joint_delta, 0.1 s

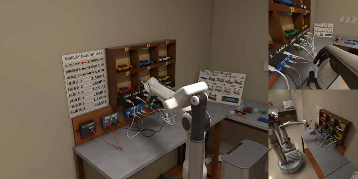R joints 18 -7 96 -50 65 74, 596 -256 217, 51 1 -86, 1 -100 -1, 20, tips 24 38 155, 24 95 157, 8 62 106, -14 57 94, -30 55 84. Torso joints 290. Base. Camera -484 790 835, 73 -61 -31, -65 -76 -4

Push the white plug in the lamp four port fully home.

R497445583495481519499t500500500i500500500m500500500r500500500l500500500 B500500500
